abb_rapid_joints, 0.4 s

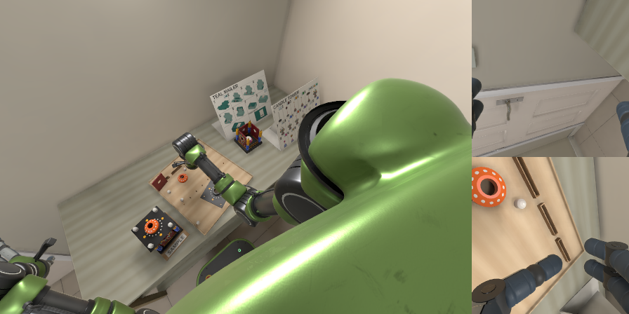R joints -9 11 97 1 -110 21, 601 -164 142, 60 -11 -79, 78 -15 61, 21, tips 0 2 140, 12 41 146, -12 41 147. L joints 25 0 130 0 -109 0, 524 427 301, 80 37 -47, -43 -20 -88, 126, tips 0 75 145, 12 -74 147, -12 -74 147. Torso joints 689. Base. Head -40 57. Camera 87 -44 901, 42 -34 -84, -64 -77 0
T_ROB_R: MoveAbsJ [-9.2,11.0,97.4,1.1,-110.4,20.6], vmax, fine, tool0;
T_ROB_R: g_MoveTo 21.4;
T_ROB_R: Set_thumb [0.0,2.3,139.5];
T_ROB_R: Set_index [11.5,41.0,146.4];
T_ROB_R: Set_middle [-11.5,40.6,146.6];
T_ROB_L: MoveAbsJ [25.2,0.2,130.3,0.3,-108.6,-0.5], vmax, fine, tool0;
T_ROB_L: g_MoveTo 126.1;
T_ROB_L: Set_thumb [0.0,75.2,145.4];
T_ROB_L: Set_index [11.5,-74.1,146.5];
T_ROB_L: Set_middle [-11.5,-74.1,146.5];
Set_torso [689.0];
Set_base [0.0,0.0,0.0];
Set_head [-39.5,57.3];

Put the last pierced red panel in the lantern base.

T_ROB_R: MoveAbsJ [-18.1,15.5,90.7,0.8,-109.3,9.5], vmax, fine, tool0;
T_ROB_R: g_MoveTo 21.2;
T_ROB_R: Set_index [11.5,41.1,146.3];
T_ROB_R: Set_middle [-11.5,41.0,146.6];
Set_base [-0.1,0.0,0.0];
Set_head [-39.4,57.1];
